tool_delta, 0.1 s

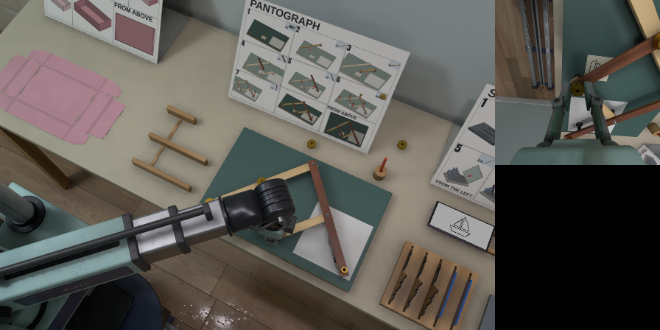R 6 1168 331, 0 100 0, 33 0 95, 23. Base. Camera 1239, -5 92 40, 100 5 0

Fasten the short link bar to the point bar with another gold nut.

R500500500499500582477 B500500500
